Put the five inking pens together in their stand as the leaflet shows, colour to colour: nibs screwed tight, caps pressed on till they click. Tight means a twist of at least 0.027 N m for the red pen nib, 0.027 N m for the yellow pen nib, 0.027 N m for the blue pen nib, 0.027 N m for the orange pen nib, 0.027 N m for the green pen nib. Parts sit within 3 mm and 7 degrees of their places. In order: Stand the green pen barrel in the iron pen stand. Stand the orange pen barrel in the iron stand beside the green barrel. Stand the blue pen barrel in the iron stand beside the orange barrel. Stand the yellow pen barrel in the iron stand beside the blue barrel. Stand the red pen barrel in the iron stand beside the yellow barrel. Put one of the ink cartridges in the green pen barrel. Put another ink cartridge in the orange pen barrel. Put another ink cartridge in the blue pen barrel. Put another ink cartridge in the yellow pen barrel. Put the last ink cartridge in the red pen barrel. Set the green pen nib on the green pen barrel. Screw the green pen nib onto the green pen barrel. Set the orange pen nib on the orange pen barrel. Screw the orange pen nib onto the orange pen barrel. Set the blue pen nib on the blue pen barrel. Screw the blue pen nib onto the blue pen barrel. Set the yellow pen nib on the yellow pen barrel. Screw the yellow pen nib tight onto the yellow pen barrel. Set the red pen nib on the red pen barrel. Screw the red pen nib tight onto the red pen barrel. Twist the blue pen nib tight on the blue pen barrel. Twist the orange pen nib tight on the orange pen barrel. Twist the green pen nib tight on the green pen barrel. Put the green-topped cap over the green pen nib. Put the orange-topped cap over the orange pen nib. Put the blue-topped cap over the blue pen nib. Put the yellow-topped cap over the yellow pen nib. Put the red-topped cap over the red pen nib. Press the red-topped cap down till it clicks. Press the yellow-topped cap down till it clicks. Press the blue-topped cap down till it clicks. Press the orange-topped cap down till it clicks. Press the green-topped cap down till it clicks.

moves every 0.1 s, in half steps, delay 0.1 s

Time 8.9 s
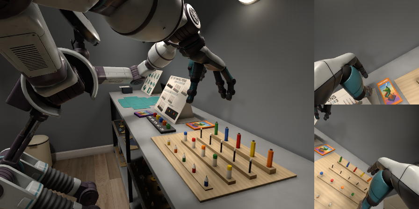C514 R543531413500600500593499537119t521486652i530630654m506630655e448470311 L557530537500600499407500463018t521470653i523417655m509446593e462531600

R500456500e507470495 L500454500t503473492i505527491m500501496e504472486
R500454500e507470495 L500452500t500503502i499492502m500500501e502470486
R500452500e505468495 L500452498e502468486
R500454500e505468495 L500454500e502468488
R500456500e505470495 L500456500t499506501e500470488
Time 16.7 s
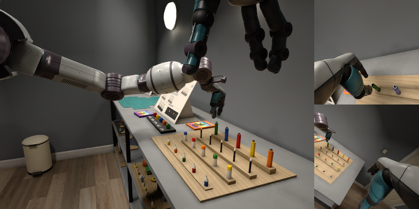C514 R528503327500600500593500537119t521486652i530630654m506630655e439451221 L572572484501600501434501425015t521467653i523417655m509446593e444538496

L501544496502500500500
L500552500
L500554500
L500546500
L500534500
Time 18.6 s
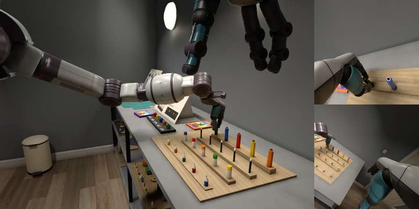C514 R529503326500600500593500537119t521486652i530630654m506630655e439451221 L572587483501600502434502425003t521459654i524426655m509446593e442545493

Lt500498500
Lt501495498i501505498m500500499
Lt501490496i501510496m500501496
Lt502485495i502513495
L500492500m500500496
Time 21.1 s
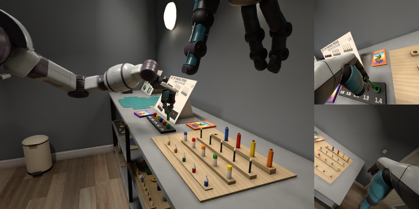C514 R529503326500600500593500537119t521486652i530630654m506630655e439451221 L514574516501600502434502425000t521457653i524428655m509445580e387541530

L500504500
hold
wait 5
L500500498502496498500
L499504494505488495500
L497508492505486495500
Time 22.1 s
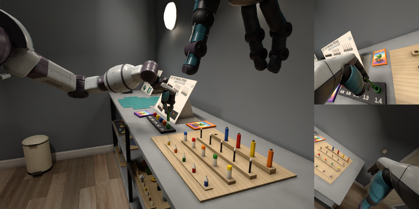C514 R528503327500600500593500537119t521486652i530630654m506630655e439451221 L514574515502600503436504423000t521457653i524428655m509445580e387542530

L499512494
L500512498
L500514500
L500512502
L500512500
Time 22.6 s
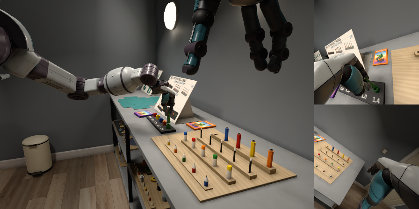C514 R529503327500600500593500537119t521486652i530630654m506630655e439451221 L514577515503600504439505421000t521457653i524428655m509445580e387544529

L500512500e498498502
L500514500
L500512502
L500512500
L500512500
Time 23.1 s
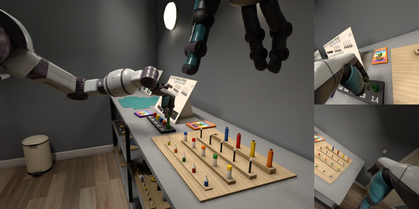C514 R529503326500600500593500537119t521486652i530630654m506630655e439451221 L514581515503600504439505421000t521457653i524428655m509445580e387545529

L500512498
L500512498
L500512500
L500510502
L500510500
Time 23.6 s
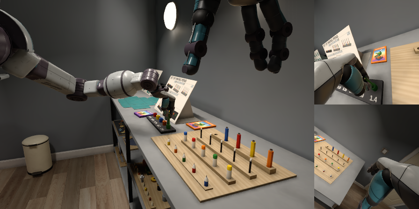C514 R529503326500600500593500537119t521486652i530630654m506630655e439451221 L514584515503600504439505421000t521457653i524428655m509445580e386546528

L500508500
L500508500
L500506500
L500506500
hold
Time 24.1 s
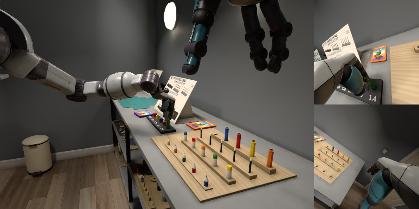C514 R528503326500600500593500537119t521486652i530630654m506630655e439451221 L514585515504600504439506421000t521457653i524428655m509445580e386546528

L500504500
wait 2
Lt502493498i501507498
Lt500499500i500501500
Lt500501500i500499500
hold
Lt500501500i500499500
Li500499500
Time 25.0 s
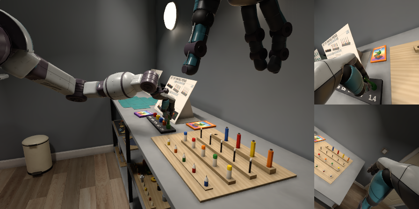C514 R528503326500600500593500537119t521486652i530630654m506630655e439451221 L514585515504600504439505421003t521459653i524426655m509445580e386547528

Lt500504500i499496500
Lt501509500i499491500m500500502
Lm500501509
Lt500504500
Lm500500504
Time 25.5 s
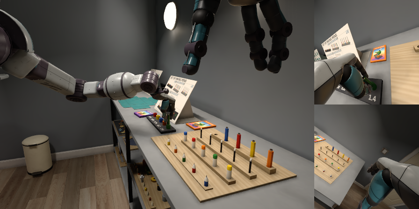C514 R529503326500600500593500537119t521486652i530630654m506630655e439451221 L514586515503600504439505421015t522467653i523418655m509446585e386547528

Lm500500503
Lm500501504
hold
Lm500500503
Lm500499502
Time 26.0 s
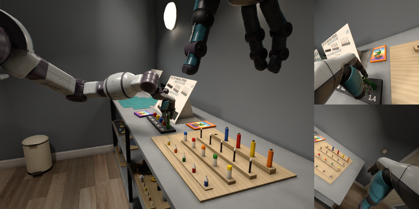C514 R529503326500600500593500537119t521486652i530630654m506630655e439451221 L514585515504600504439505421015t521467653i523417655m509446592e386547528

hold
L500498500
L500486500
L500468500
L500450500
L500442498e513476510
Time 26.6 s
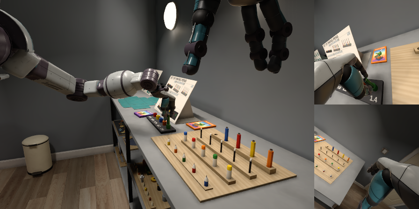C514 R529503327500600500593500537119t521486652i530630654m506630655e439451221 L514580515504600504439506421015t521467653i523417655m509446593e387545529

L512446485
L527456467
L549470438
L563480420
L573488407500502502500e597512453
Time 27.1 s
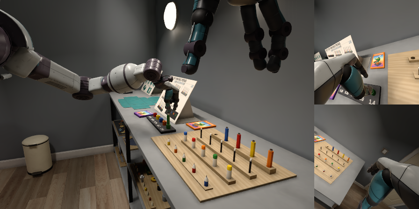C514 R528503327500600500593500537119t521486652i530630654m506630655e439451221 L522570504504600504439505421015t521467653i523417655m509446593e400545525

L573494405e598506449
L575492405500502500500e594504444
L574496403498502500500e591506438
L573496405e589504435
L573498405500502500500e586500433
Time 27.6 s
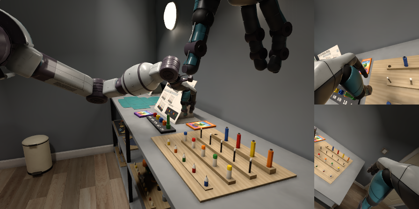C514 R528503327500600500593500537119t521486652i530630654m506630655e439451221 L541568480503600503438504422015t521467653i523417655m509446593e424546510

L573500405500504500500e582498430
L573498405e580492428
L571502407500502500500e577492424
L573500405500502500500e575488421
L573500405e572486417
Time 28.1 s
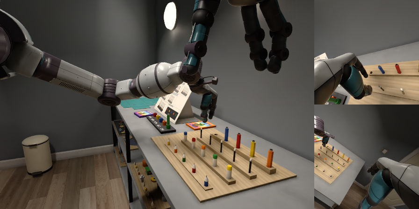C514 R528503327500600500593500537119t521486652i530630654m506630655e439451221 L559568456502600503436503423015t521467653i523417655m509446593e444544491

L573500405498502500500e568482414
L573502405e564480412
L575500407500504498500e561474409
L573504405500504498500e557474405
L573502407e556468401
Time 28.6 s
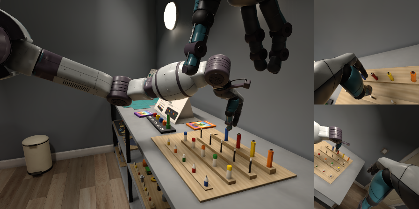C514 R529503327500600500593500537119t521486652i530630654m506630655e439451221 L578568433501600502435502424015t521467653i523417655m509446593e461538468

L571508405498502500500e554456402
L573508407e553432410
L566510418e547422422
L553512435e536430430
L536514454e519454448
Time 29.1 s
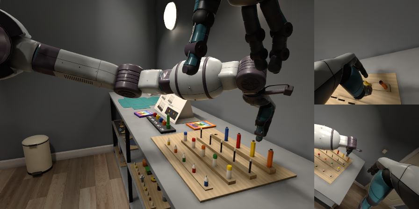C514 R529503326499600500593501537119t521486652i530630654m506630655e439451221 L594571411500600502434502425015t521467653i523417655m509446593e474522445

L524512473e511472465
L512514489498502498500e506488487
L506508497e502490500
L502506500
hold
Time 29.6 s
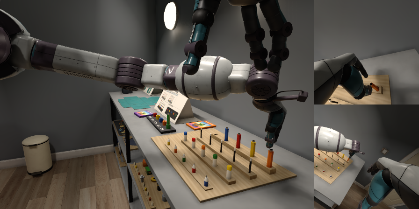C514 R529503327500600500593500537119t521486652i530630654m506630655e439451221 L597574407501600501433502425015t521467653i523417655m509446593e475517440

hold
hold
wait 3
L500512500e504494499
L500526500500498500500e502490498
L500544500e503490496
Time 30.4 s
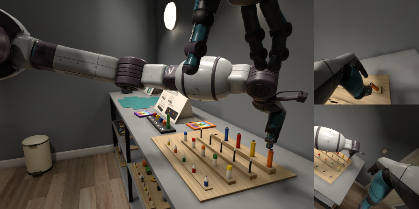C514 R528503327500600500593500537119t521486652i530630654m506630655e439451221 L597575407501600501433502425015t521467653i523417655m509446593e476517440

L500554502e503502492
L500552502e501512490
L500540500
L500520500
hold
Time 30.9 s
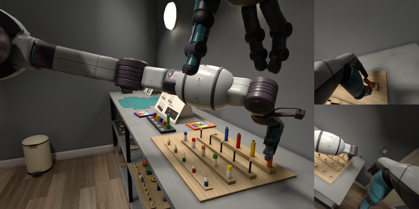C514 R529503327500600500593500537119t521486652i530630654m506630655e439451221 L597586407501600501434502425015t521467653i523417655m509446593e475518438

hold
hold
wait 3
Lt500497500i500504500
Lt500495500i500506500
Li500506500
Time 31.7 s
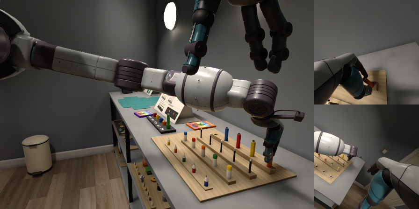C514 R529503326500600500593500537119t521486652i530630654m506630655e439451221 L597587407501600501434502425013t521466653i523419655m509446593e475519439

Lt500496500i501506500
Lt500496500i501506500
Lt500496500i501506500
Lt500496500i501506500
Lt500499500i500502500
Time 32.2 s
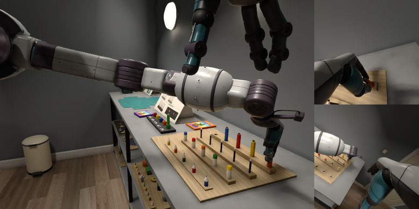C514 R529503326500600500593500537119t521486652i530630654m506630655e439451221 L597587407501600501434502425003t521460653i524428655m509446593e475519439

Lt501495498i501506497m500500498
Lt501489497i501511496m500501496
Lt501486496i502513495
Lm500500496
L500490500t502486496i502514495m500500496
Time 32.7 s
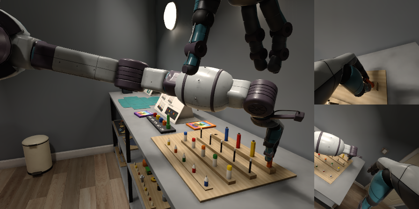C514 R529503326500600500593500537119t521486652i530630654m506630655e439451221 L597587407501600501434502425000t521459653i524429655m509447589e475519439

L500476500m500500496
L500454500i502513496m500500496
L498438502
L490420513m500500496
L478412531e499456566
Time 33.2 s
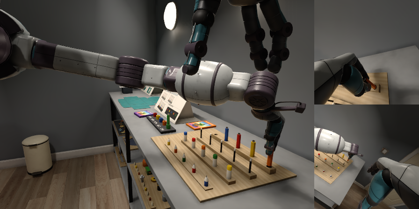C514 R529503326500600500593500537119t521486652i530630654m506630655e439451221 L597577407502600501434502425000t521459653i524430655m509446583e476514443

L465412552m500499497e493438594
L452422568e483444611
L443440581e472464617
L438456588m500499498e462482618
L435466590e454486615
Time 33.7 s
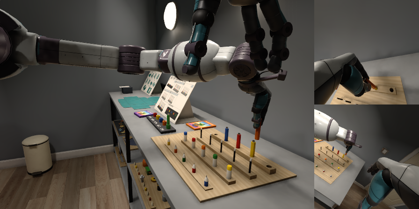C514 R528503327500600500593500537119t521486652i530630654m506630655e439451221 L586558422502600502434503425001t521459653i524430655m509445580e470504470

L433472592
L433478594
L433482596e440496599
L431486596e436494596
L431488596e433494592
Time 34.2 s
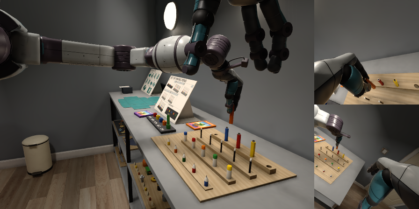C514 R529503326500600500593500537119t521486652i530630654m506630655e439451221 L570552445502600502434503425001t521459653i524430655m509444578e456502496

L431492596e430498587
L433492596e426498581
L431496594e423496578
L431498594e419496574
L433498594e416510567
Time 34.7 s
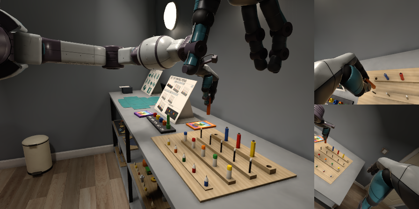C514 R529503327500600500593500537119t521486652i530630654m506630655e439452221 L553550469502600501434502425001t521459653i524430655m509444578e437502517

L433498594
L433502594
L433506594
L433504594t503486496e406498554
L431510594e404496550
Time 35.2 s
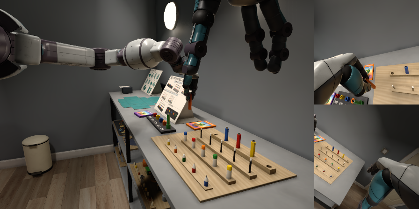C514 R529503327500600500593500537119t521486652i530630654m506630655e439451221 L536550492502600501434502425001t521459653i524430655m509444578e415504532

L433512594e405494544
L433518592e406496538
L435522592e407498534
L436532588e409502528
L443544581e418506521
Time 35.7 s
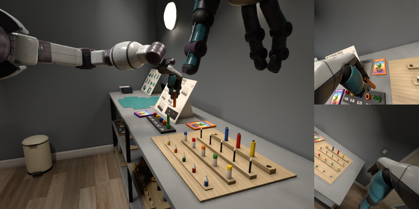C514 R528503327500600500593500537119t521486652i530630654m506630655e439452221 L519554515501600501434502425001t521459653i524430655m509444578e391503541

L450552568500502500500
L463562549
L478564531
L490556517
L495542507
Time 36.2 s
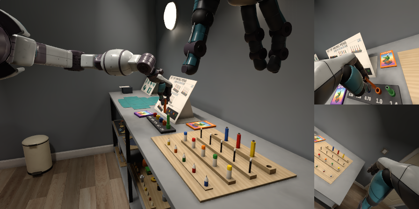C514 R528503327500600500593500537119t521486652i530630654m506630655e439451221 L509568529501600501433501426001t521459653i524430655m509444578e379507543

L498526502
L500514500
L500506500
hold
hold
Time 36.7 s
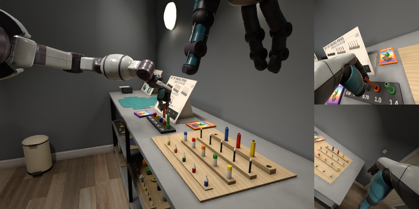C514 R528503326500600500593500537119t521486652i530630654m506630655e439451221 L509574530501600501433502425001t521459653i524430655m509444578e379508543

hold
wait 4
L502502500502496498500t504486496
L502504502503488496500
L502508500501486496500e508500499
L500512500500490498500
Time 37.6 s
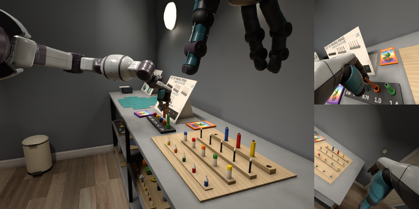C514 R528503326500600500593500537119t521486652i530630654m506630655e439451221 L509574530503600502437504422001t522459653i524430655m509444578e380509543

L500512500
L500512500
L500512500
L500514500
L500514500
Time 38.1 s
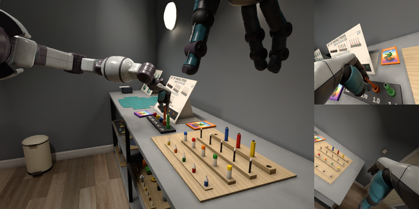C514 R528503326500600500593500537119t521486652i530630654m506630655e439451221 L509577530503600502439504421001t522459653i524430655m509444578e381510542

L500512500
L500512500
L500512500
L500512500
L500512500
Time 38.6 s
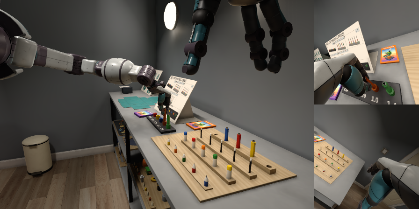C514 R529503326500600500593500537119t521486652i530630654m506630655e439451221 L509580530503600502439504421001t522459653i524430655m509444578e381511542

L500510502
L500512500
L500510500
L500510500
L500508502
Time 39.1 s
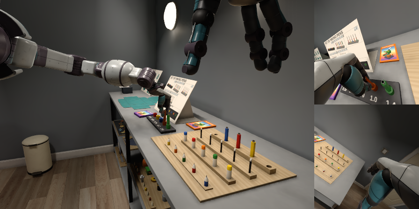C514 R528503326500600500593500537119t521486652i530630654m506630655e439451221 L509583530503600502439504421001t522459653i524429655m509444578e381512542

L500510500
L500508500
L500506500
L500504500
L500504500t501486496
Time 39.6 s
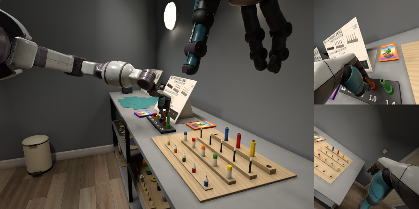C514 R529503326500600500593500537119t521486652i530630654m506630655e439451221 L509585530503600502439504421001t522459653i524430655m509444578e381513542

L500504500
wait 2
Lt501492498i501507498
Lt500499500i500501500
Lt500501500i500499500
hold
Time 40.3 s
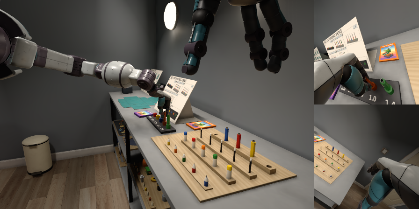C514 R528503326500600500593500537119t521486652i530630654m506630655e439451221 L509585530503600502439504421003t521460653i524428655m509444578e381513542

Lt500501500i500499500
hold
Lt500504500i499496500
Lt501509500i499489499m500501506
hold
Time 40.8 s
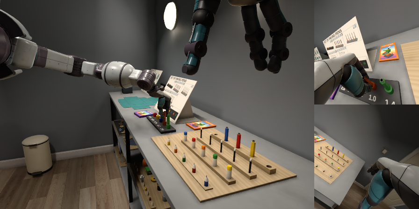C514 R529503326500600500593500537119t521486652i530630654m506630655e439451221 L509585530503600502439504421010t521464653i523423655m509445580e381513542

Lt500504500m500501510
Lt499500500m500500506
Lt500498500m499499505
Lm499500503
Lt500499500i500501500m500500503
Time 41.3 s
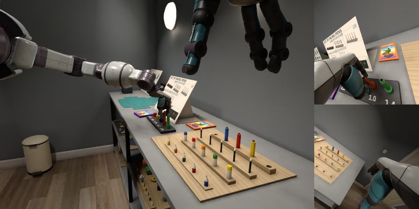C514 R529503326500600500593500537119t521486652i530630654m506630655e439451221 L509585530503600502439504421016t521467653i523416654m508445590e381513542

hold
Lm500500502
hold
L500498500
L500486500
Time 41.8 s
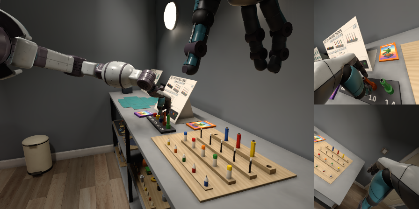C514 R529503326500600500593500537119t521486652i530630654m506630655e439451221 L509585530503600502439504421015t521467653i523417654m508446593e381513542

L500470500
L500452500e497478504
L500444498e499474504
L514444488
L530454472
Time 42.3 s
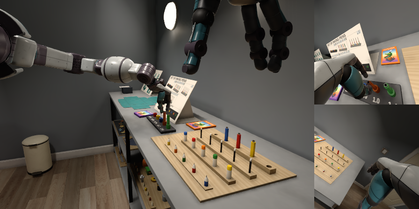C514 R528503327500600500593500537119t521486652i530630654m506630655e439451221 L510574529504600503439504421015t521467653i523417654m508446593e381509542

L553468449500502502500
L572478433e584504479
L585488421500502500500e599506471
L587492421500502500500e602508465
L586494419500504500500e600510459
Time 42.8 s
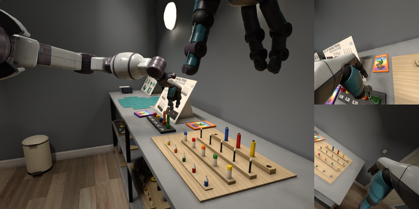C514 R529503326500600500593501537119t521486652i530630654m506630655e439451221 L527569513503600502438503421015t521467653i523417654m508446593e401510537

L583498420e597510455
L585498421500502500500e598508449
L585500421500502500500e596506444
L585500421500504500500e593506442
L585500421e589504437
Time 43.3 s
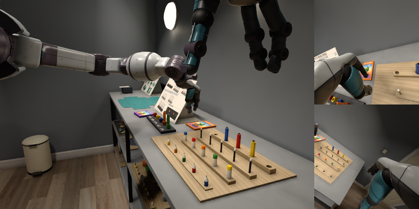C514 R529503327500600500593500537119t521486652i530630654m506630655e439451221 L549568493502600502436502423015t521467653i523417654m508446593e426512524

L583502420500502500500e588506431
L583502420500502500500e585502427
L583506420500504500500e581504422
L583508422e577502420
L572512433e564504428
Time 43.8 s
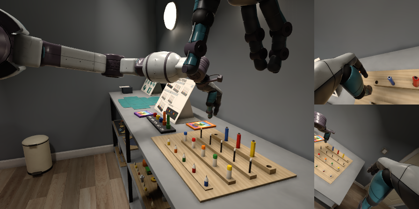C514 R529503326500600500593500537119t521486652i530630654m506630655e439451221 L570569473501600501434501425015t521467653i523417654m508446593e447512505

L558514445502502498500
L537516465
L523514479
L509514493
L505510497
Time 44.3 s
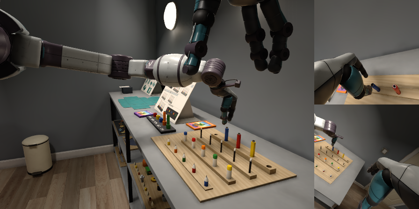C514 R529503326500600500593500537119t521486652i530630654m506630655e439451221 L579573464501600502434502425015t521467653i523417654m508446593e455514494

hold
hold
hold
hold
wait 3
L498514500
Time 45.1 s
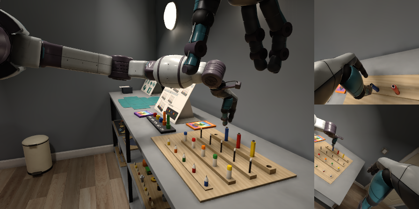C514 R529503327500600500593500537119t521486652i530630654m506630655e439451221 L579574464501600502434502425015t521467653i523417654m508446593e455514494

L496528499498500502500
L496548499
L500556500e499522494
L500554500e499520494
L500538500e499514496
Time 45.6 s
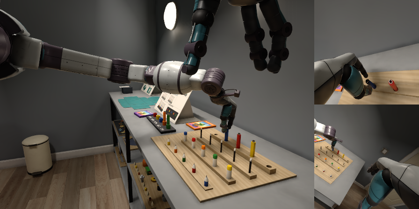C514 R529503327500600500593500537119t521486652i530630654m506630655e439451221 L578585464500600501434501425015t521467653i523417654m508446593e455519493

L500518500
hold
L500502500
hold
hold
